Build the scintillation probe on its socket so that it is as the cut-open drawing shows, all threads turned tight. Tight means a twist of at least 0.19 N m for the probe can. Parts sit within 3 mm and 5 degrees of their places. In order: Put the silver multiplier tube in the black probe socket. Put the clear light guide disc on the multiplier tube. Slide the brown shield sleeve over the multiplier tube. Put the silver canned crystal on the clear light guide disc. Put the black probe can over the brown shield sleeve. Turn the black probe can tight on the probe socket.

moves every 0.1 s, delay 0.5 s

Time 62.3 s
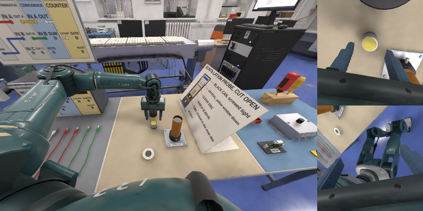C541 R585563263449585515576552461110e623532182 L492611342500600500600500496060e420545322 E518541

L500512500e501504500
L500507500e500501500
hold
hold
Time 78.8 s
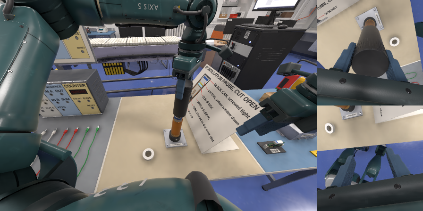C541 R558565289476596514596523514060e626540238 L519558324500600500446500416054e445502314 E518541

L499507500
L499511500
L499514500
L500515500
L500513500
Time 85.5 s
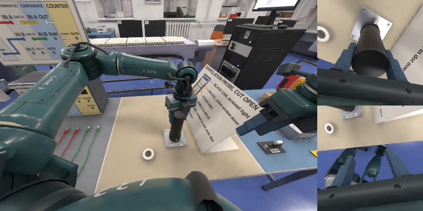C541 R558565289476596514596523514060e626540238 L519594324501600500598499521054e444531325 E518541

L499502501501534500514
L499502500501506500509
L499501500501479500500
L500499500501458500500e501493499
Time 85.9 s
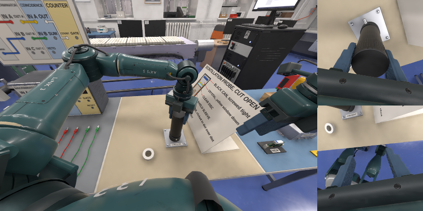C541 R558564289476596514596523514060e626540238 L519593324500600500579500438054e444533326 E518541

L500499500500446500500
L500500500500441500500
L500501500500440500500
L501500500501440499500e501493499
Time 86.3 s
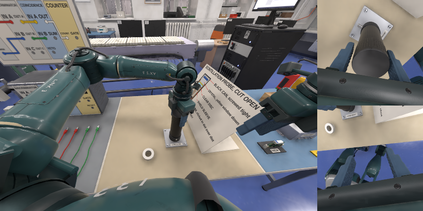C541 R558564289476596514596523514060e626540238 L519594324501600501543500410063e443534326 E518541

L500499500501440499500
L500500500500441499500
L500500500500441499500e501494499
L500500500500440500500
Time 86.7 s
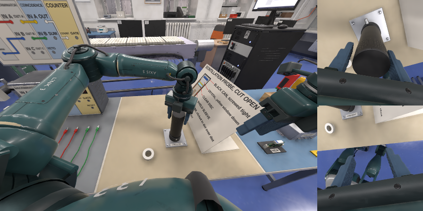C541 R558564289476596514596523514060e626540238 L519594324500600501593501462063e444532325 E518541

L500500499500440500500
L500500500500440499500e501493498
L500500500500440499500
L500500500500441499500
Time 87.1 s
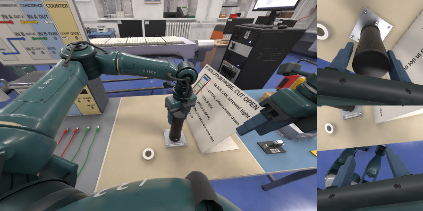C541 R558564289476596514596523514060e626540238 L519594324500600501587499549063e444530325 E518541

L500500500501441500500
L500500500500440500500e503491498
L501499500500440499500
L500500500500441500500
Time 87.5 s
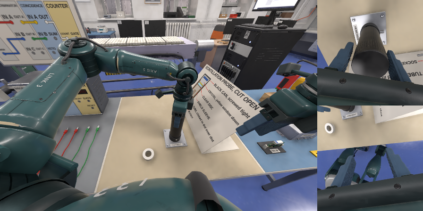C541 R558565289476596514596523514060e626540238 L519594324500600501516499599063e444527324 E518541

L500500500500440500500
L500500500501440500500e503488496
L500500500501440499500
L500499500500440499500
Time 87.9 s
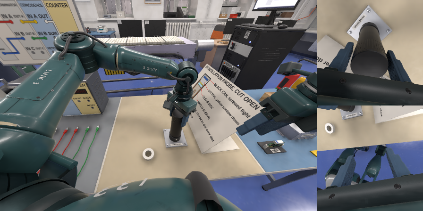C541 R558564289476596514596523514060e626540238 L519594324500600501433499575063e445524324 E518541

L500499500500442500500
L500500500500452500500
L500500500500467500480
L500500500500494500500
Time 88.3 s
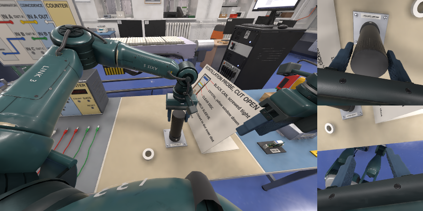C541 R558564289476596514596523514060e626540238 L519594324500600501400500495063e446520322 E518541

L500500500500521500500e499502501
L500501499500542500500
L500501499500554500500
L500501499500559500500
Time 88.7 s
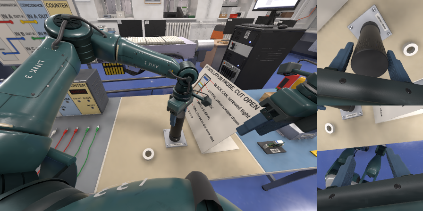C541 R558564289476596514596523514060e626540238 L519594324500600501436501423063e447516321 E518541

L499501499500560501500
L499501499500561501500e498507502
L499501499500560501500
L499501499500560501500
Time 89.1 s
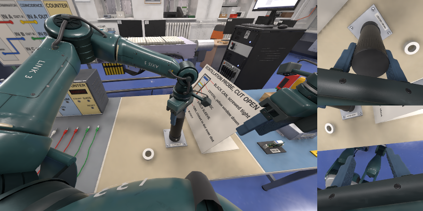C541 R558564289476596514596523514060e626540238 L519594324500600501422501438053e447517321 E518541

L498501499500560502500
L498501499500560502500
L498501499500560502500
L498501500501560501500e499504501
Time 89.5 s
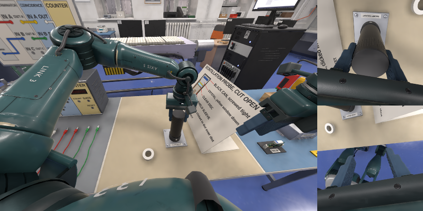C541 R558564289476596514596523514060e626540238 L519594324501600501402500521053e445521323 E518541

L498501500501560501500
L498501500501560501500
L498501500501560501500
L498501500501560501500
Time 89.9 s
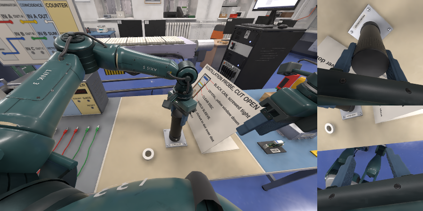C541 R558564289475596514596523514060e626540238 L519594324501600501456500590053e444525324 E518541

L498501501501560501500
L498501501501560501500e499504501
L498501501500560501500
L498501501500560501500
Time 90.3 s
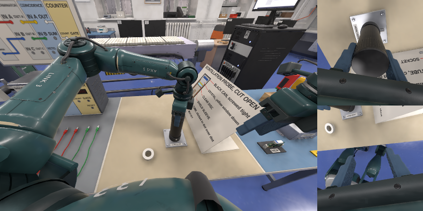C541 R558564289475596514596523514060e626540238 L519594324501600500542499591053e444528325 E518541

L498501501500560501500
L498501501500560501500e500502500
L499501501500558501500
L499501501501548501500
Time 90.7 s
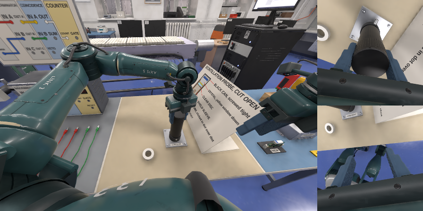C541 R558564289476596514596523514060e626540238 L519594324501600501597499524053e444531325 E518541

L499501501501536501500
L499501501501520501500
L499501501501507501500
hold
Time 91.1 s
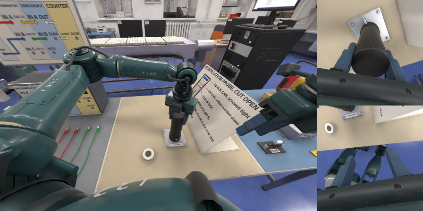C541 R558565289476596514596523514060e626540238 L519594324501600501579500438053e443533326 E518541

hold
L499501500501486501514
L499501500501471501510
L500500500501456500500
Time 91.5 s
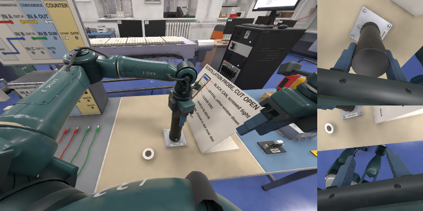C541 R558564289476596514596523514060e626540238 L519594324501600500535500406053e443534326 E518541

L501499500501446500500e501493499
L500500500500441500500
L500500500500440499500
L500500501501440499500
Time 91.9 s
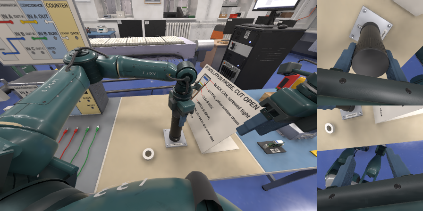C541 R558564289476596514596523514060e626540238 L519594324500600501542500409057e443534326 E518541

L500500500501441500500e501492499
L501500500500441499500
L501500500500440499500
L499500500500440500500
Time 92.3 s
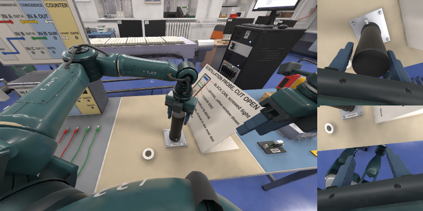C541 R558564289476596514596523514060e626540238 L519594324500600501593501462063e444532325 E518541

L500500500500440500500e501491498
L501500500500440499500
L500499500501441499500
L500499500501441499500
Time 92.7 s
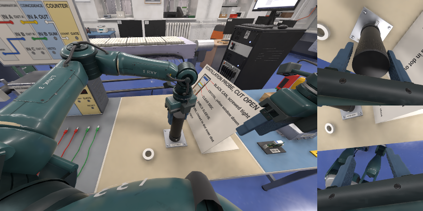C541 R558565289476596514596522514060e626540238 L519594324500600501588499548063e444530325 E518541

L500500500500440499500
L500501500500440500500e502491498
L500500500500441500500
L500499500500440499500
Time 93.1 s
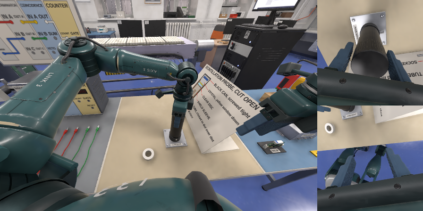C541 R558564289476596514596523514060e626540238 L519594324500600501516499599063e445527325 E518541

L500500500500440499500
L500500500500440500500e503491497
L500500499500441500500
L500500500500441500500
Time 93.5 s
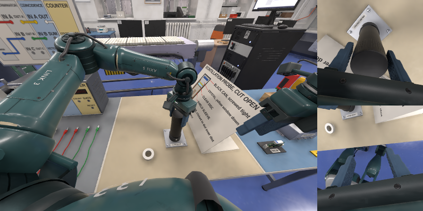C541 R558564289476596514596523514060e626540238 L519594324500600501434499575063e445525324 E518541

L500500500500442500500e504488496
L500500500500451500500
L501500500500466499480
L500500500500494500500
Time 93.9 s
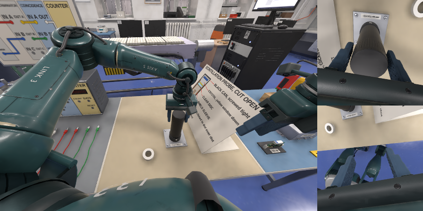C541 R558565289476596514596522514060e626540238 L519594324500600501400500495063e446521323 E518541

L500500500500521500500
L500500500500542500500
L500500500500554500500
L499500500500559500500
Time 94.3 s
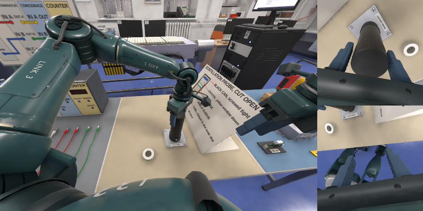C541 R558565289476596514596523514060e626540238 L519594324500600501436501423063e447517321 E518541

L499500499500560501500
L499500499500560501500e498507502
L499500499500560501500
L499500499500560501500
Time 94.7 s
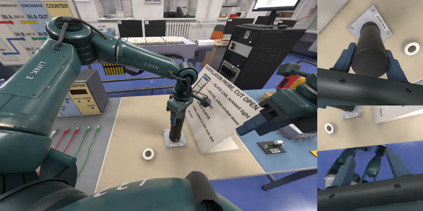C541 R558565289476596514596523514060e626540238 L519594324500600501422501438054e447518322 E518541

L498500500500560501500
L498500500500560501500
L498500500501560501500e500504501
L498500500501560501500
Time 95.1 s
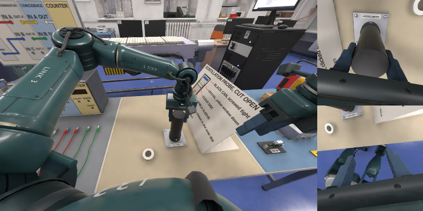C541 R558565289476596514596523514060e626540237 L519594324501600501402500521054e445522323 E518541

L498500500501560501500
L498500500501560501500
L498500500501560501500
L498500501501559501500
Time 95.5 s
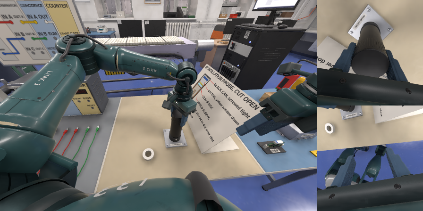C541 R558564289475596514596523514060e626540238 L519594324501600501456500590054e444527324 E518541

L498501501501559501500e500501500
L498501501501560501500
L498501501501560501500
L498501501501560501500
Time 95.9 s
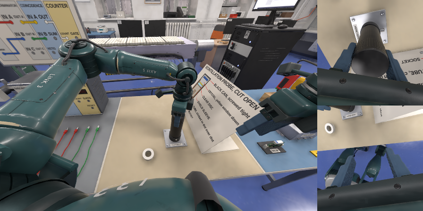C541 R558565289475596514596523514060e626540238 L519594324501600500543499590054e444529325 E518541

L498501501501559501500
L499501501501560501500
L499501501501558501500
L499501501501549501500e500500500
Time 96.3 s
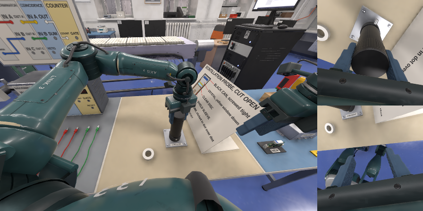C541 R558564289475596514596523514060e626540238 L519594324501600500597499523054e444531325 E518541

L499501501501534501514
L499501500501507500509
L500500500501481500500
L500499500501461500500
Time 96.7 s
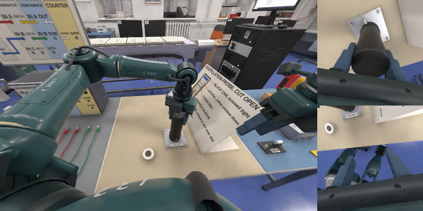C541 R558564289476596514596523514060e626540238 L519594324500600500579500439054e444534326 E518541

L500499500500449500500
L500500500500444500500e501493499
L500500501500444500500
L500500500500444499500
